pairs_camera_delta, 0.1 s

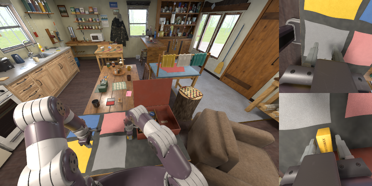R -87 394 870, -1 78 63, -16 -62 76, 54. L -344 354 659, 0 77 63, -13 -63 77, 40. Base. Camera 894, 0 -77 -63

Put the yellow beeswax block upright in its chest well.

R: position x=+1 y=+1 z=+1 rotation rx=+0.0 ry=-0.1 rz=+0.1 | L: position x=+0 y=+0 z=+0
